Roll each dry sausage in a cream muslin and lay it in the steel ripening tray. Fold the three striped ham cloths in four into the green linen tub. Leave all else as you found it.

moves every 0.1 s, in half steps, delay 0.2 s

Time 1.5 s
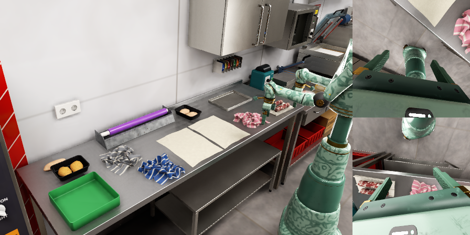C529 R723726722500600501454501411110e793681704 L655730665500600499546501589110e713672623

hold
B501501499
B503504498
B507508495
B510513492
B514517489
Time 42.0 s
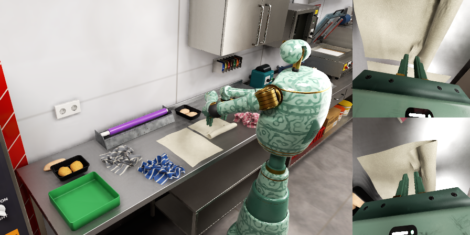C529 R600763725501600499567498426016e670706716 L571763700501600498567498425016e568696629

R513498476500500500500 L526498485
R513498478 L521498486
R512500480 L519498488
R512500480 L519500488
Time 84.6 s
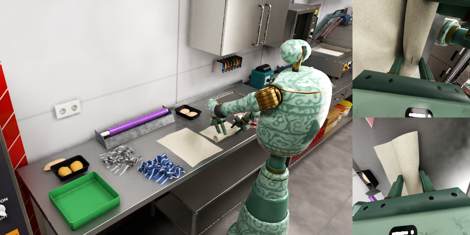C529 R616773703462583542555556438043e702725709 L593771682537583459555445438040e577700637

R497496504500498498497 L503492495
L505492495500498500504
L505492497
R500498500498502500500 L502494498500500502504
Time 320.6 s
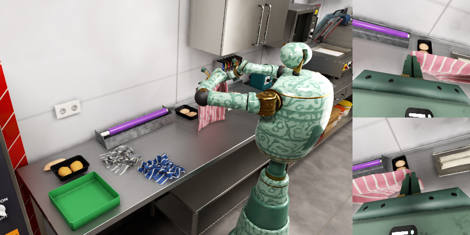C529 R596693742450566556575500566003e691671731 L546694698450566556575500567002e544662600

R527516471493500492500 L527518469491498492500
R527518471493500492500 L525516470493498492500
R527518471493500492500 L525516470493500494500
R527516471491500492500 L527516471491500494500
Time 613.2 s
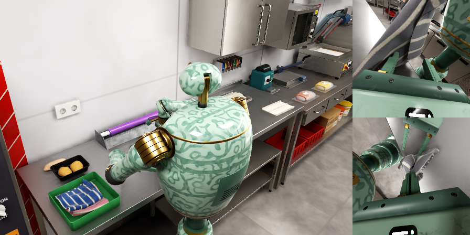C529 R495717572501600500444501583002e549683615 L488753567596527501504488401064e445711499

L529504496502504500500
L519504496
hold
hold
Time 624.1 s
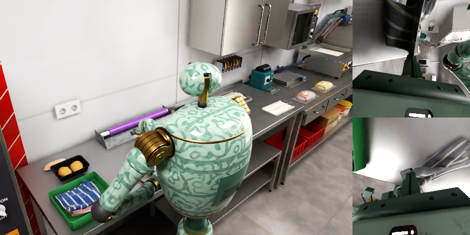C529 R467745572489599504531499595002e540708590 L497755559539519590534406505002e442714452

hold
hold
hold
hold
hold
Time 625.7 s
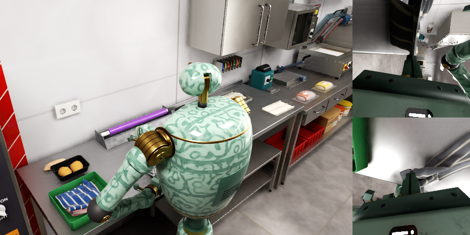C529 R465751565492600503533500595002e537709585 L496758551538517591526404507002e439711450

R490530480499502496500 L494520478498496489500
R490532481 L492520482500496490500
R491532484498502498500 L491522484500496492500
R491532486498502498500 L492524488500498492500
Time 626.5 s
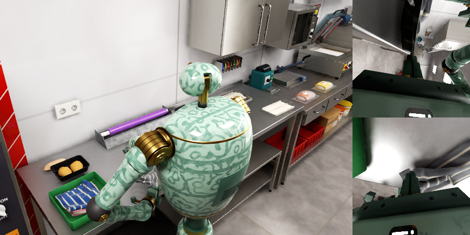C529 R461764557498600501534500594002e532710577 L493766543537513592512401509002e438711450

R493528494 L493526496500498492500
R495526495498500500500 L495526497501500494500
R496522497498500498500 L496522499501500494500
R498514498 L498512500
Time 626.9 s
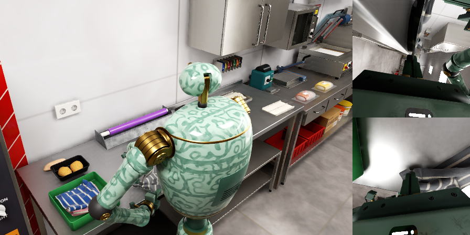C529 R460771556499600501534499594002e530710573 L491772542537510592506401508002e439713454

hold
L500500500
hold
R500500500500500500526
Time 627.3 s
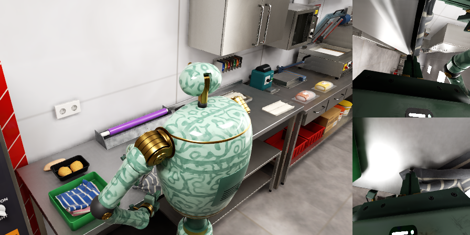C529 R459773555501600500534500594002e529709572 L491774542538509592504400508002e440714456

hold
R498496500500502502500
R500488500
R502480500500504502500
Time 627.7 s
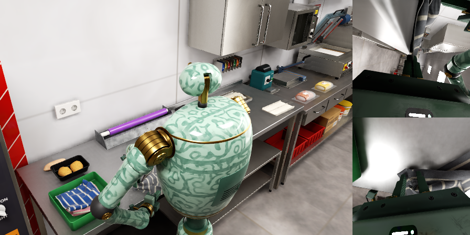C529 R459773555500600500534500594028e529709572 L491775542538509592504400508002e440714456

R502474502500504500500
R500468502500504500500
R499466504500504500500
R501468504500504500500
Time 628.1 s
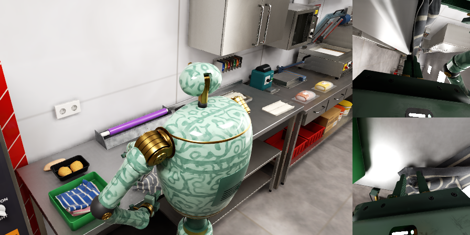C529 R459769556499600500536500593028e529709573 L491775542538509592504400508002e440714456

R503472505500508498500e500500500
R505476503500512498500
R511480504500516500500
R517482508500520500500
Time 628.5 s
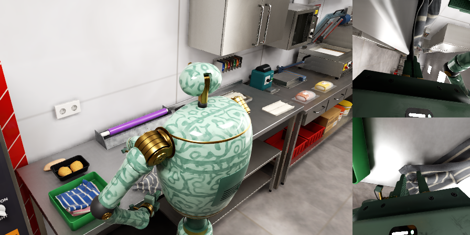C529 R459763557500600500541500591028e529709574 L491775542538509592504400508002e440714456

R526486512500524500500
R530486512500524500500
R534488513498524498500
R532490513498522498500
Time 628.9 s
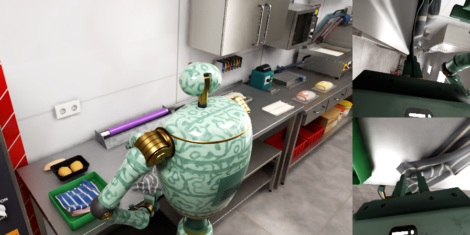C529 R463759558499600500554500584028e532711576 L491775542538509592504400508002e440714456

R532494513500522500500
R530498512500520500500
R526500512500516498500
R522504511500512498500
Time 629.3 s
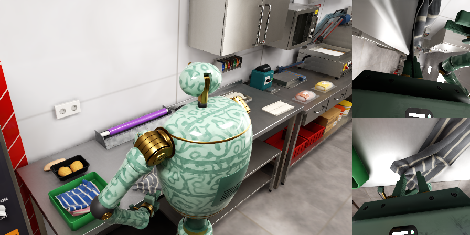C529 R470758561499600500567501575028e538713580 L491775542538509592504400508002e440714456

R521506508500510500500
R521506506500510500500
R513504505
hold
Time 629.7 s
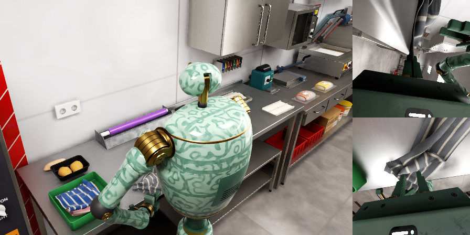C529 R475758563499600500573501568028e543715582 L491775542538509592504400508002e440714456

R500500500
hold
hold
hold
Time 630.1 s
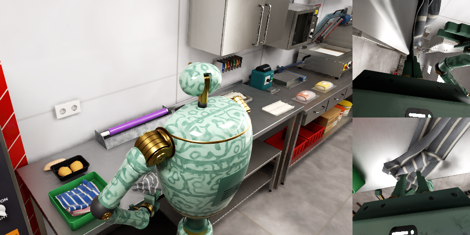C529 R476759564500600500574500567028e545715582 L491775542538509592504400508002e440714456

R502506498
R504514499
R507518497
R509520498
R509522498
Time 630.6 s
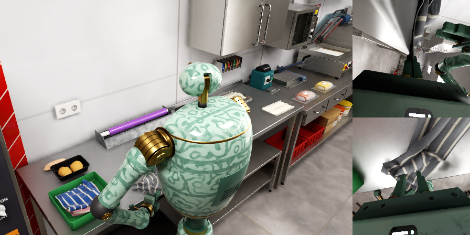C529 R476760563500600500574500567028e545716582 L491775542538509592504400508002e440714456

R506524499
R504524499
R502524500e504508489
R502524500
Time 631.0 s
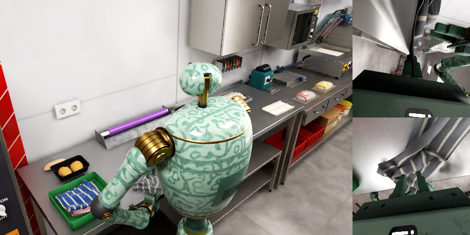C529 R478765563500600500574500567028e547717581 L491775542538509592504400508002e440714456

R502524498
R502522498500500500500
R500522500
R500520500
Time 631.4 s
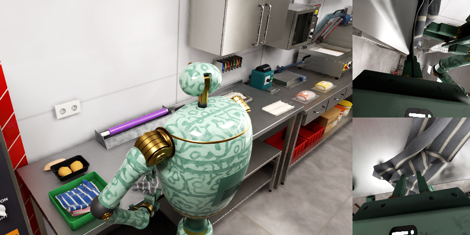C529 R478770563500600500574500567028e548718579 L491775542538509592504400508002e440714456

R500516500
R502510498
hold
hold
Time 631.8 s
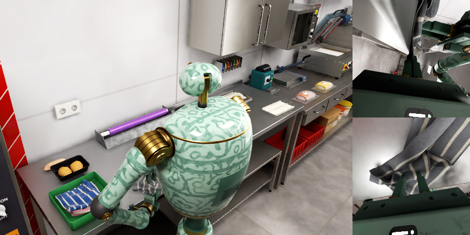C529 R478774563500600500574500567028e548719579 L491775542538509592504400508002e440714456

hold
hold
R500500500
R500502500
R500504500
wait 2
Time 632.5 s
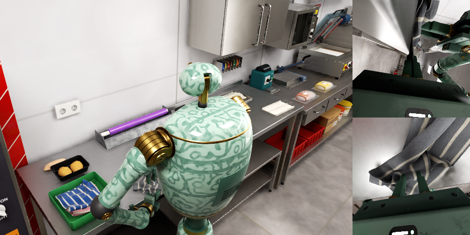C529 R478775563500600500574500567028e548719579 L491775542538509592504400508002e440714456

R500502500
R500504500
hold
hold
R500502500
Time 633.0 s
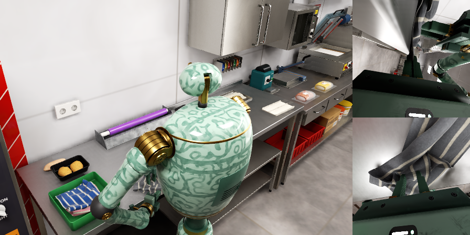C529 R478776563500600500574500567028e548719579 L491775542538509592504400508002e440714456

R500504500500500500495
hold
hold
R500502498
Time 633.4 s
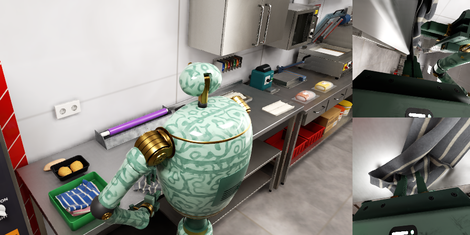C529 R478776563500600500574500567023e548719578 L491775542538509592504400508002e440714456

R500504500500500500495
hold
hold
R502502500
R502504500500500500496
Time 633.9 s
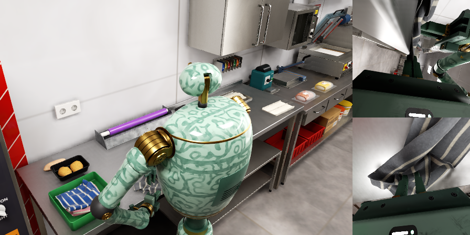C529 R478777563500600500574500567018e548719578 L491775542538509592504400508002e440714456

hold
hold
R502504500
R500504500500500498496
hold
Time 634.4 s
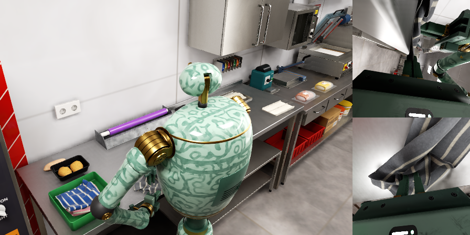C529 R478777563500600500574500567015e548719578 L491775542538509592504400508002e440714456

R502504500
hold
R502504500500502500496
hold
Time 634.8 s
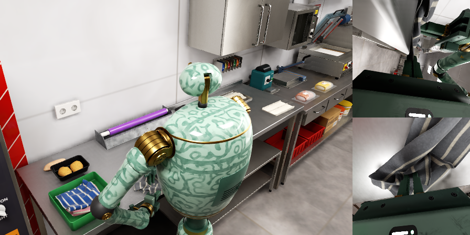C529 R478777563500600500574500567011e548719578 L491775542538509592504400508002e440714456

R502504500500500500500
R502506500
R502504500500500500495
hold
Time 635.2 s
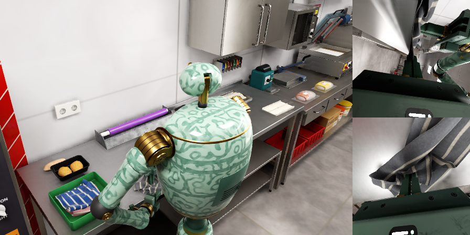C529 R478777563500600500575500567004e548719578 L491775542538509592504400508002e440714456

hold
hold
R502506500
hold
R502504500
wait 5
R502492500500496500500
R502484502500494498510
R502478502500492498506
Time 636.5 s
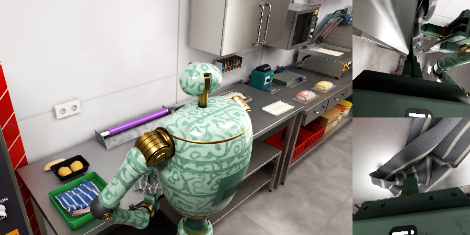C529 R478777563499600500574500567000e548719578 L491775542538509592504400508002e440714456

R502476500500490498504
R500476500500488500500
R500478502500486500505
R502482502500480500500
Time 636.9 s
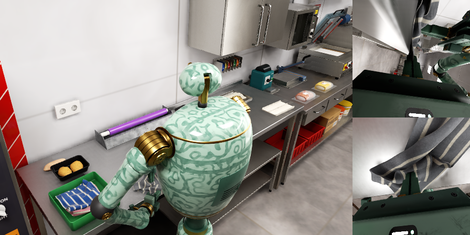C529 R478773563500600500571500571004e548718579 L491775542538509592504400508002e440714456

R502486502500472500503
R502486500500468500500
R502486502500466500503
R502486502500466500500
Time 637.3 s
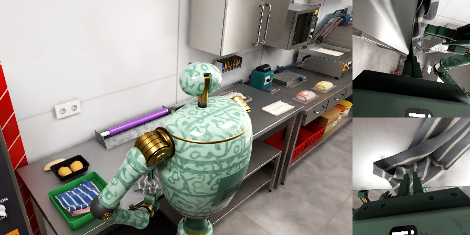C529 R478769563500600500560500580010e548717582 L491775542538509592504400508002e440714456

R502488502500466500503
R504490503500464500500
R504490503500464500503
R504492503500464500500
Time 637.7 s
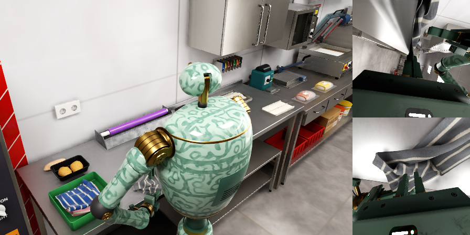C529 R478767564500600500538500592016e547716584 L491775542538509592504400508002e440714456

R502496502500464500500
R501498504500464500500e500498502
R501498504500464500504
R504498503500464500500
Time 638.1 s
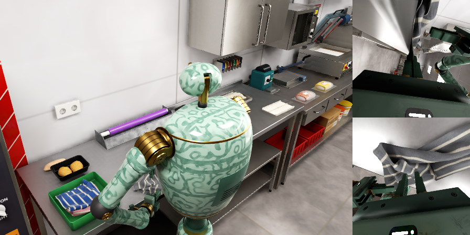C529 R479765564500600500513499599019e547714587 L491775542538509592504400508002e440714456

R504500503500464500500
R502500502500466500500
R502500502500466500504
R504500503500466500500
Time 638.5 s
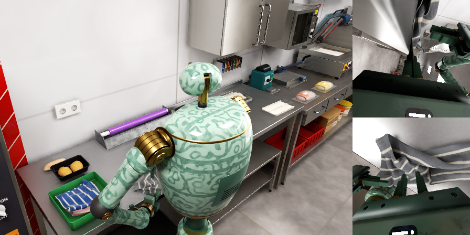C529 R479765565500600501487499599023e547713588 L491775542538509592504400508002e440714456

R504502503500468500500
R503502505500470500500
R501502504500470500503
R502502502500470500500
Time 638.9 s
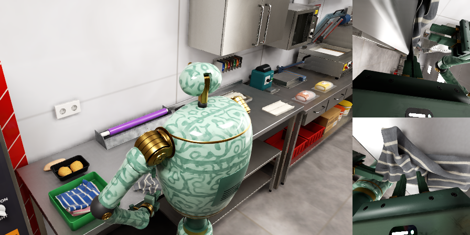C529 R480765566500600501463499593027e548713589 L491775542538509592504400508002e440714456

R502504502500472500500
R504504503500474500500
R504504503500478500500e504504499
R502502500500486500500
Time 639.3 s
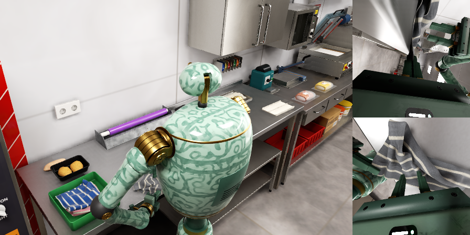C529 R480766567500600501444499583030e548712590 L491775542538509592504400508002e440714456

hold
hold
hold
R502504500
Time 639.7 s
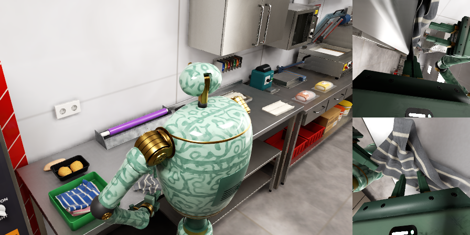C529 R480766567500600501435500576030e548712590 L491775542538509592504400508002e440714456

R502510500
R504516501
R504516501
R504518499498502502500
R502518498
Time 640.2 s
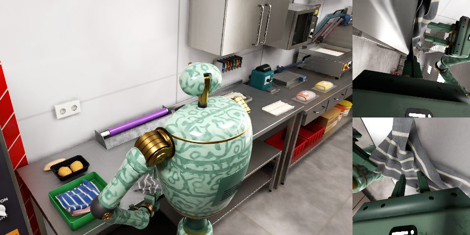C529 R481768567500600501435500576030e549713590 L491775542538509592504400508002e440714456

R502518498
R504516499
R504516501
R502514500
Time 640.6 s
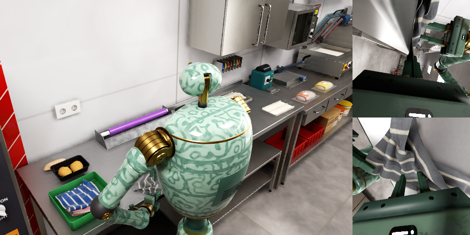C529 R481772567500600500436500577030e550714589 L491775542538509592504400508002e440714456

hold
R500502500
hold
R502500500
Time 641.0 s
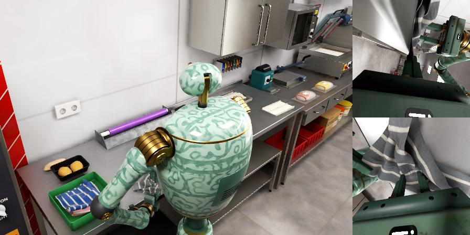C529 R482775567500600500436500577030e550715588 L491775542538509592504400508002e440714456

R502500500500500500503
R500502500
R500504500
hold
R502504500500500500497
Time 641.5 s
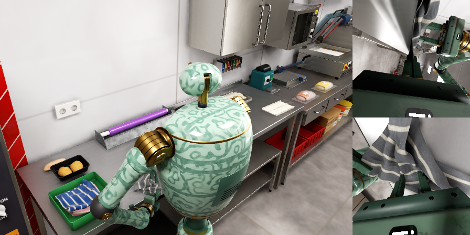C529 R482775567500600500436500577033e550715588 L491775542538509592504400508002e440714456

R500504500
R500504500
R500502498
R500502498
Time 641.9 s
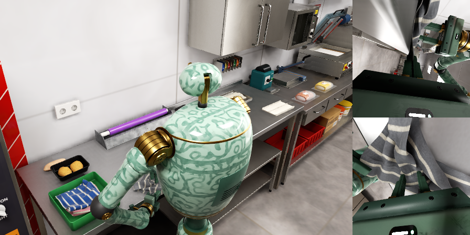C529 R482776567500600500436500577030e551715588 L491775542538509592504400508002e440714456

R500504500
R500504500500500500497
R502502498
R502502498500500500492
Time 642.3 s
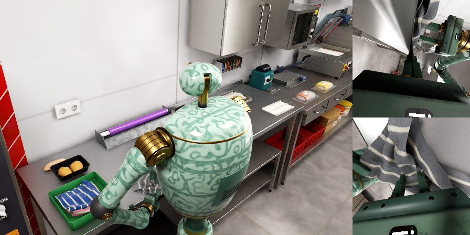C529 R482777567500600500436500577030e550715588 L491775542538509592504400508002e440714456

R502504498
R502504498498500500490
R505504497
R505504497500500500493
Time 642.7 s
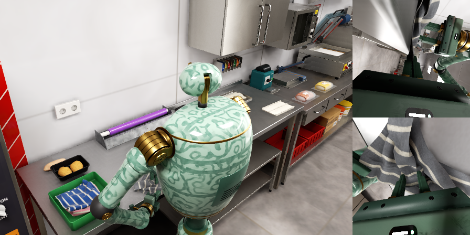C529 R482777567499600500436500577028e551715588 L491775542538509592504400508002e440714456

hold
R503506496500500498497
hold
R505504497498500500495
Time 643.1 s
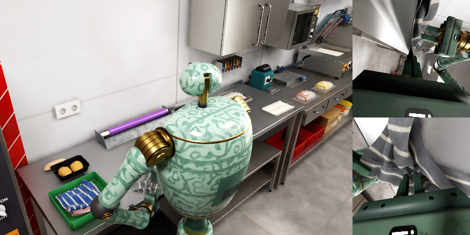C529 R482777566499600500436499577014e551715588 L491775542538509592504400508002e440714456

R505504497498500500500
R505506497
hold
R505506497
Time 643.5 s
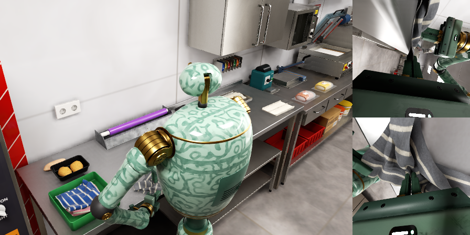C529 R483777566499600500436500577004e551715588 L491775542538509592504400508002e440714456

hold
hold
R502504498
hold
